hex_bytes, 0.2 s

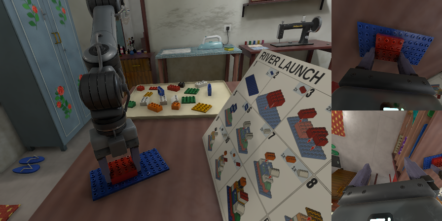R -483 138 384, 0 100 0, 94 0 35, 94. L -135 321 336, -1 100 1, 91 0 42, 62. Base. Camera 351, -4 45 89, 100 9 0

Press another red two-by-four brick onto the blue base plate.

80080080080080080000080A80483F800800800749800800800
